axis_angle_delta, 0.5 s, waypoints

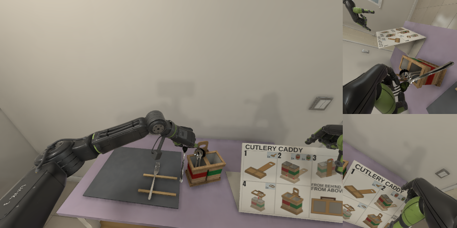R 387 -473 329, 0 0 -100, 98 -17 0, 68, tips 15 -10 124, 15 102 125, 6 43 74, -10 41 66, -21 40 59. L 510 -52 223, 48 -7 -87, 14 99 0, 9, tips 17 -29 106, 18 -64 108, 6 -43 69, -10 -41 61, -21 -40 56. Camera 113 0 630, 86 3 -51, 3 -100 0

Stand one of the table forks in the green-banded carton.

right position: 0.0 0.0 0.0; rotation: -0.03 -0.17 0.99 0.1; gripper: 6.8; thumb: 0.1 0.0 0.0; index: 0.0 0.1 0.0; middle: 0.0 0.0 0.0; ring: 0.0 0.0 0.0; little: 0.0 0.0 0.0
left position: 3.2 -14.7 7.7; rotation: -0.14 -0.99 -0.01 30.0; gripper: 0.0; thumb: 0.0 -0.3 -0.1; index: 0.1 0.3 -0.2; middle: 0.0 0.0 0.1; ring: 0.0 0.0 0.0; little: 0.0 0.0 0.0
